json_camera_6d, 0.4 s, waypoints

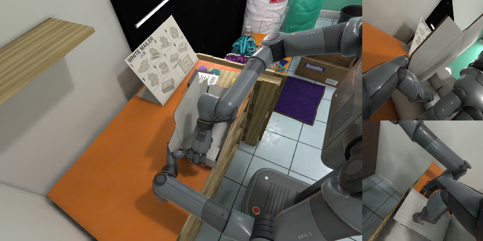R 96 137 762, 14 56 81, -44 77 -46, 59, tips 17 10 124, 27 84 125, 6 85 125, -16 86 121. L 29 88 795, 80 -46 38, 60 61 -52, 63, tips 19 -8 124, 28 -94 126, 6 -83 125, -16 -84 121. Camera 1641, -14 -57 -81
{"right": {"position": [0.096, 0.137, 0.762], "rotation": [0.888, 0.291, -0.356, -0.437, 0.775, -0.458], "gripper": 0.059, "thumb": [0.017, 0.010, 0.124], "index": [0.027, 0.084, 0.125], "middle": [0.006, 0.085, 0.125], "ring": [-0.016, 0.086, 0.121]}, "left": {"position": [0.029, 0.088, 0.795], "rotation": [-0.010, -0.648, -0.762, 0.597, 0.607, -0.524], "gripper": 0.063, "thumb": [0.019, -0.008, 0.124], "index": [0.028, -0.094, 0.126], "middle": [0.006, -0.083, 0.125], "ring": [-0.016, -0.084, 0.121]}}

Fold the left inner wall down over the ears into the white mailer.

{"right": {"position": [0.097, 0.140, 0.767], "rotation": [0.888, 0.290, -0.357, -0.436, 0.775, -0.457], "gripper": 0.055, "thumb": [0.017, 0.011, 0.124], "index": [0.027, 0.082, 0.125], "middle": [0.006, 0.081, 0.125], "ring": [-0.016, 0.082, 0.121]}, "left": {"position": [0.029, 0.090, 0.796], "rotation": [-0.009, -0.647, -0.762, 0.595, 0.609, -0.524], "gripper": 0.044, "thumb": [0.017, -0.013, 0.124], "index": [0.028, -0.090, 0.126], "middle": [0.006, -0.076, 0.124], "ring": [-0.016, -0.081, 0.121]}}
